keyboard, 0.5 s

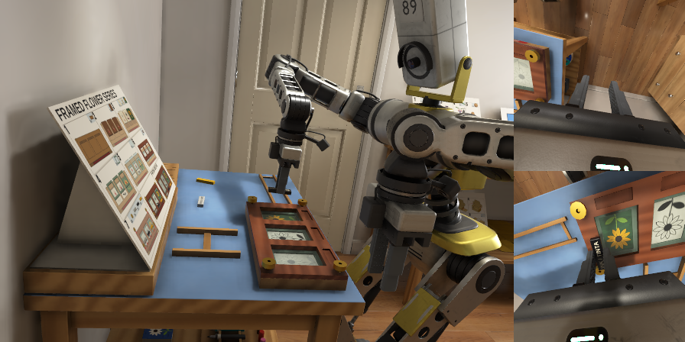R 93 314 929, -7 100 3, 7 3 -100, 15. L 212 282 487, 0 100 0, 11 0 -99, 36. Base. Camera 403, 3 28 96, 99 -10 0

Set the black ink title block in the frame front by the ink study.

R> d43 r1 s70 i4 q46 j1 x8
